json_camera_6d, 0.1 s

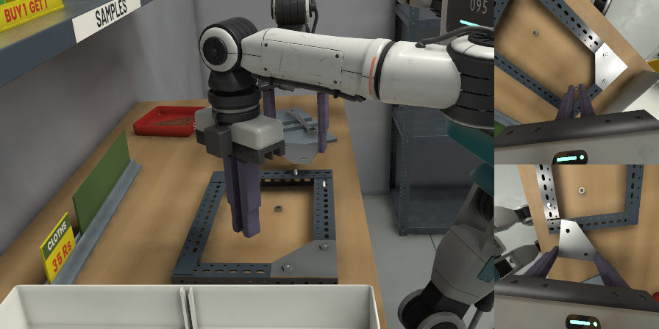R 98 -42 1082, 8 91 41, -93 -9 36, 89. L -2 86 795, 8 91 40, 67 25 -70, 12. Base. Camera 478, -7 -91 -41
{"right": {"position": [0.098, -0.042, 1.082], "rotation": [-0.368, 0.409, -0.835, -0.927, -0.089, 0.365], "gripper": 0.089}, "left": {"position": [-0.002, 0.086, 0.795], "rotation": [0.735, -0.324, 0.595, 0.673, 0.251, -0.695], "gripper": 0.012}, "base": [0.000, 0.000, 0.000]}

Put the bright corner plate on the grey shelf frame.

{"right": {"position": [0.107, -0.021, 1.036], "rotation": [-0.188, 0.412, -0.892, -0.979, -0.008, 0.203], "gripper": 0.079}, "left": {"position": [-0.002, 0.086, 0.795], "rotation": [0.735, -0.325, 0.595, 0.673, 0.252, -0.695], "gripper": 0.000}, "base": [0.000, 0.000, 0.000]}
